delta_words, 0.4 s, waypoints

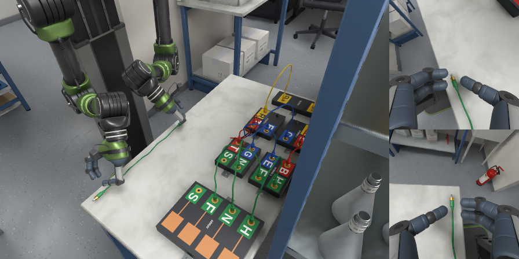R -329 624 457, -54 76 -37, -78 -27 57, 21, tips 0 -19 129, 12 19 131, -12 18 130. L -91 630 763, 43 80 41, 44 21 -87, 20, tips 0 19 130, 12 -18 131, -12 -18 131. Base. Camera 689, -5 69 73, 100 7 0

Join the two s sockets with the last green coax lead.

R left 16 down 26 near 16 tipnear 2 ccw 9 tipleft 6 open 1t500499500i500500500m500500500 L left 6 down 22 near 6 tipaway 8 cw 8 tipright 2 open 1t500500500i500500501m500500500 B499499500
